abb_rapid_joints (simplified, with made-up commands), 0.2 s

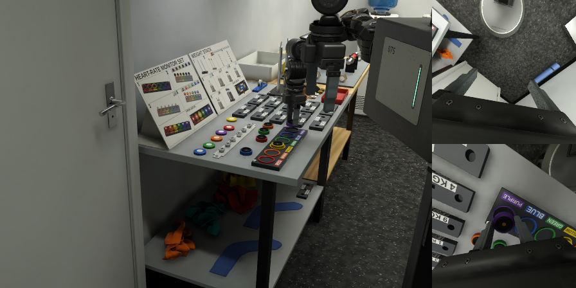R joints 82 108 -105 111 -68 -5 81, 196 -639 58, 0 0 -100, -17 99 0, 44. L joints 155 13 -125 125 -39 42 -158, 371 110 385, 0 0 -100, 0 100 0, 110. Torso joints 746. Base. Camera 696 990 656, -11 -92 -39, -99 11 2
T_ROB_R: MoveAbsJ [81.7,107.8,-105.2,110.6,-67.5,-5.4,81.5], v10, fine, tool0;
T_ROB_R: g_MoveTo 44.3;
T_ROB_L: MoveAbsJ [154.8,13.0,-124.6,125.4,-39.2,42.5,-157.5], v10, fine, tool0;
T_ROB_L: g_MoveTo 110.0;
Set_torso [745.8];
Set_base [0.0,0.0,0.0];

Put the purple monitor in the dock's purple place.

T_ROB_R: MoveAbsJ [81.6,107.6,-106.0,110.4,-66.6,-5.7,81.4], v30, fine, tool0;
T_ROB_R: g_MoveTo 34.5;
T_ROB_L: MoveAbsJ [154.8,13.1,-124.6,125.5,-39.2,42.5,-157.5], v10, fine, tool0;
Set_base [-0.1,0.0,0.0];
